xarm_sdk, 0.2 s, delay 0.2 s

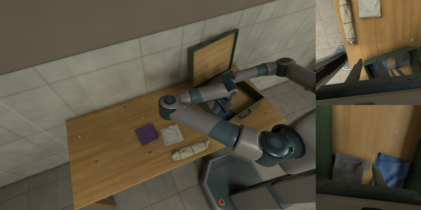R 574 2 42, 0 0 -100, -98 -19 0, 30. L 410 169 212, 0 0 -100, 100 0 0, 46. Base. Camera 32 684 1168, 52 -16 -84, -36 -93 -4
right.set_servo_cartesian([574.0, 2.3, 42.1, -179.8, -0.1, -79.3])
right.set_gripper_position(196)
left.set_servo_cartesian([409.7, 168.7, 212.3, 180.0, -0.1, 89.8])
left.set_gripper_position(304)
base.move(0.0, 0.0, 0.0)

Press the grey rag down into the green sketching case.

right.set_servo_cartesian([573.2, 2.2, 23.5, -179.9, -0.1, -79.3])
right.set_gripper_position(170)
left.set_servo_cartesian([409.9, 168.9, 212.2, 180.0, -0.1, 89.8])
